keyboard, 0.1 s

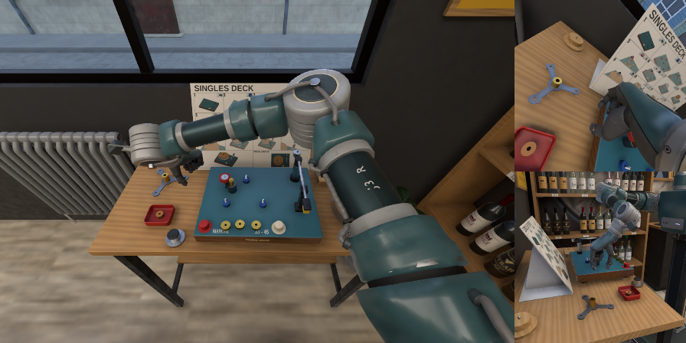R -212 450 423, 2 100 -1, 12 1 99, 22, tips 15 21 125, 15 73 126, 7 43 74, -10 40 66, -21 39 59. Base. Camera 1346, 0 71 70, 100 0 0

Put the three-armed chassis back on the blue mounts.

> a18 f8 w11 q4
